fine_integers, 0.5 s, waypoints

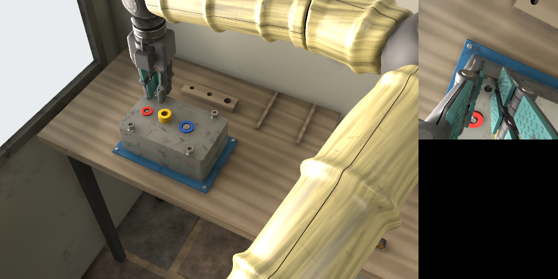R 719 -60 105, 0 0 -100, -14 -99 0, 18. Camera 116 -295 707, 62 12 -77, 20 -98 0
71863,-5992,10466,31313,-2244,1,1821

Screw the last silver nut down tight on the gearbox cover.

71829,-6018,10447,28105,13827,-25,1824
